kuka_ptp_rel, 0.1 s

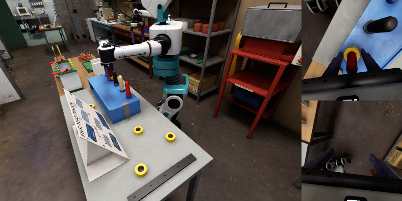R joints 137 75 -121 100 -76 103 53, 400 -439 275, 0 0 -100, -50 -87 0, 128. L joints 91 38 -92 101 -89 88 -119, 462 162 133, 0 0 -100, 3 100 0, 65. Torso joints 359. Base. Camera -101 1141 643, 20 -79 -57, -98 -21 -4

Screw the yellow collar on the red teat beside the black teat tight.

R: PTP_REL {A1 0.03, A2 -0.03, A3 0.02, A4 -0.03, A5 0.03, A6 0.05, A7 0.00}
L: PTP_REL {A1 0.63, A2 0.03, A3 -0.74, A4 0.11, A5 0.38, A6 -0.43, A7 11.71}
